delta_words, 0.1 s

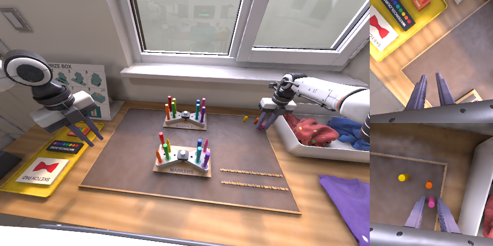R 412 494 436, 0 100 0, 99 0 -11, 32. L -329 370 263, 0 100 0, 58 0 81, 25. Base. Camera 529, 0 73 68, 100 0 0

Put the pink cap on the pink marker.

R right 1 tipaway 0 close 25 B500500500
